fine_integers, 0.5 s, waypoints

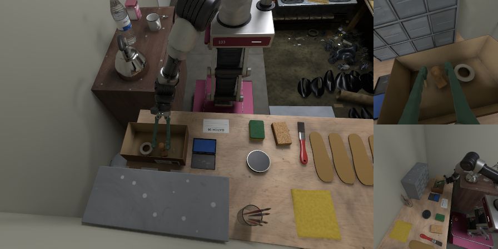R 669 -299 76, 80 -5 -60, -6 -100 1, 48. Camera 967 -72 860, -46 -14 -88, -11 99 -10
66919,-29921,7589,27732,-753,13954,4790

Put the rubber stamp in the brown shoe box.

62798,-29759,17357,27718,-771,13943,7890
